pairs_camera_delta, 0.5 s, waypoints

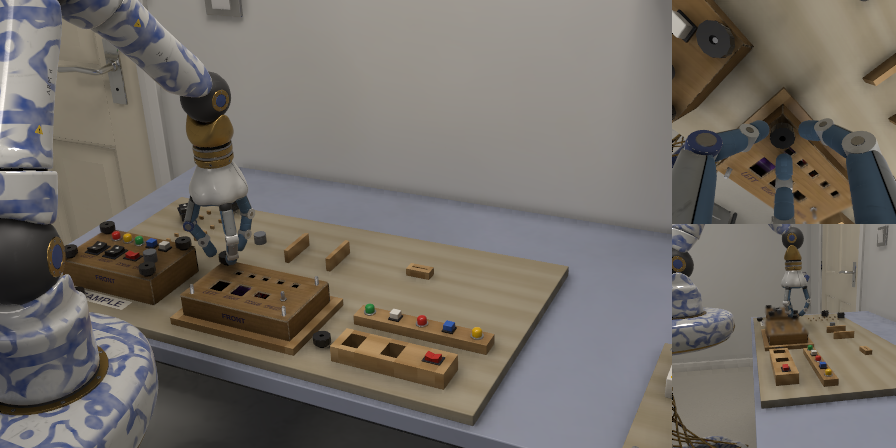R -172 39 1482, 7 90 44, 98 1 -19, 34, tips 0 -25 147, 22 13 147, -22 13 147. Base. Camera 766, -7 -90 -44

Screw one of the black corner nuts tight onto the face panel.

position x=+0 y=+0 z=+0 rotation rx=-4.8 ry=-57.6 rz=-27.9 grip=-1 thumb thumb_x=+0 thumb_y=+0 thumb_z=+0 index index_x=-1 index_y=+0 index_z=+0 middle middle_x=-1 middle_y=+0 middle_z=+0 | base forward=+0 left=+0 turn_left=+0.0
